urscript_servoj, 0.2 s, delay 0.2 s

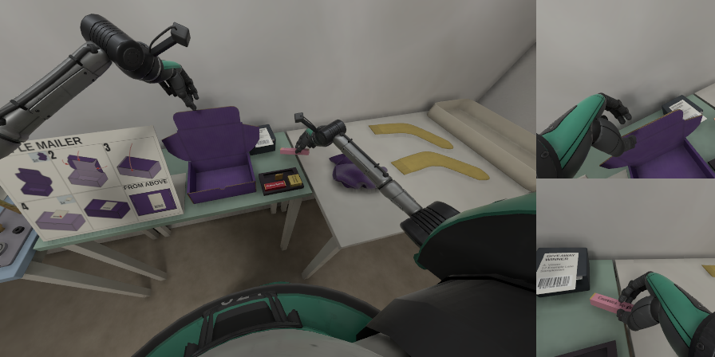R joints 25 36 -23 88 26 -58 61, 593 -275 74, 18 36 -92, 85 -52 -4, 12, tips 15 34 124, 23 59 124, 6 63 126, -10 43 56, -22 42 51. L joints 75 34 -62 91 51 -69 55, 618 71 308, 10 -26 -96, -99 2 -11, 29, tips 15 -25 124, 24 -68 126, 6 -69 125, -10 -40 66, -21 -39 59. Torso joints 328. Base. Camera 96 -19 577, 59 -16 -79, -24 -97 1
servoj([0.4419, 0.6219, -0.4024, 1.5335, 0.4457, -1.0158, 1.0581]) # right
rq_move(223) # right
set_thumb([0.015, 0.034, 0.124]) # right
set_index([0.023, 0.059, 0.124]) # right
set_middle([0.006, 0.063, 0.126]) # right
set_ring([-0.010, 0.043, 0.056]) # right
set_little([-0.022, 0.042, 0.051]) # right
servoj([1.3139, 0.5967, -1.0804, 1.5809, 0.8845, -1.1979, 0.9561]) # left
rq_move(179) # left
set_thumb([0.015, -0.025, 0.124]) # left
set_index([0.024, -0.068, 0.126]) # left
set_middle([0.006, -0.069, 0.125]) # left
set_ring([-0.010, -0.040, 0.066]) # left
set_little([-0.021, -0.039, 0.059]) # left
set_torso([0.328])
set_base([0.000, 0.000, 0.0000])

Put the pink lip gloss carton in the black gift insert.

servoj([0.4114, 0.6793, -0.4323, 1.5906, 0.6453, -0.9531, 0.8297]) # right
rq_move(255) # right
set_thumb([0.013, 0.048, 0.120]) # right
set_index([0.023, 0.056, 0.123]) # right
set_middle([0.005, 0.052, 0.121]) # right
set_ring([-0.010, 0.042, 0.056]) # right
set_little([-0.021, 0.042, 0.051]) # right
set_index([0.023, -0.068, 0.126]) # left
set_base([0.000, 0.000, 0.0003])
